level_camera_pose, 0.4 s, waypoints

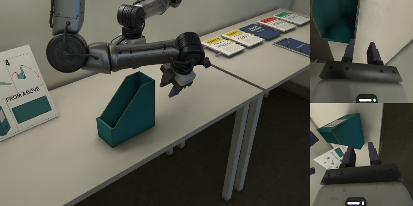R 50 538 891, -27 91 32, 59 42 -69, 35. L -78 543 1076, 0 100 0, -65 0 76, 35. Base. Camera 781, 0 56 83, 100 0 0
R512635473473591532559542431035 L480636519500600500435500576035 B500500500

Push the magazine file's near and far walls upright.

L468635531500600500435500576035
